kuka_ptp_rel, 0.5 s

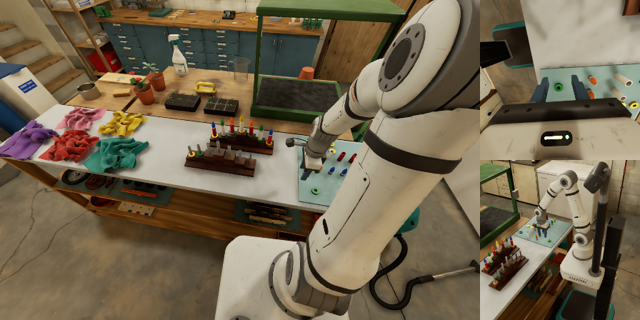R joints 7 13 133 1 34 -96, 424 -45 125, 0 1 -100, 100 -4 0, 46. Torso joints 562. Base. Camera -2 159 707, 62 7 -79, 11 -99 0

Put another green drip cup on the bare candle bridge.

PTP_REL {A1 11.03, A2 10.13, A3 1.59, A4 0.11, A5 -11.77, A6 -16.36}
